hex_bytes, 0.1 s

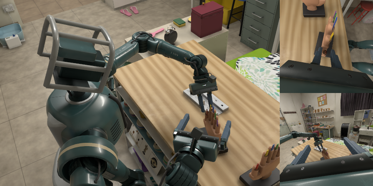R 130 638 575, 44 7 90, 89 -13 -43, 110. L 206 939 926, 12 81 -57, -98 0 -20, 27. Base. Camera 1878, -6 66 75, 100 10 0

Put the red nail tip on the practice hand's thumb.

80080080080080080000082E85D74A8008008008B7800800800
